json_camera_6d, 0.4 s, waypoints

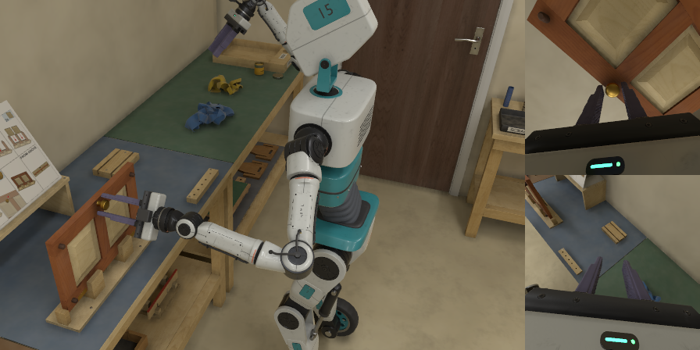R -184 -475 2037, -64 75 20, -38 -53 76, 44. L -439 83 1484, -95 -20 25, -22 98 -5, 39. Base. Camera 1194, 2 -83 -56
{"right": {"position": [-0.184, -0.475, 2.037], "rotation": [-0.669, -0.405, -0.624, -0.385, -0.530, 0.756], "gripper": 0.044}, "left": {"position": [-0.439, 0.083, 1.484], "rotation": [0.232, 0.100, 0.968, -0.215, 0.975, -0.049], "gripper": 0.039}, "base": [0.000, 0.000, 0.000]}

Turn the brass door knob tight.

{"right": {"position": [-0.184, -0.475, 2.037], "rotation": [-0.669, -0.405, -0.624, -0.385, -0.530, 0.756], "gripper": 0.044}, "left": {"position": [-0.440, 0.084, 1.484], "rotation": [0.253, -0.003, 0.968, -0.190, 0.980, 0.053], "gripper": 0.044}, "base": [0.000, 0.000, 0.000]}
